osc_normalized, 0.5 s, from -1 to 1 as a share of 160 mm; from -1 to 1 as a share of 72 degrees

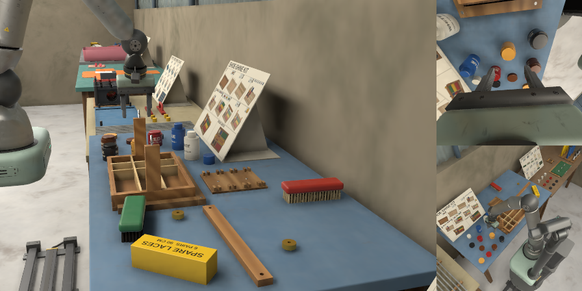R 410 87 138, 0 20 -98, -100 1 0, 65. Base. Camera 289 -1325 441, 25 93 -28, 96 -26 0

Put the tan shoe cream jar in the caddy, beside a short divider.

[0.002, 0.016, -0.335, 0.000, 0.000, 0.000, -0.18, 0.000, 0.000, 0.000]
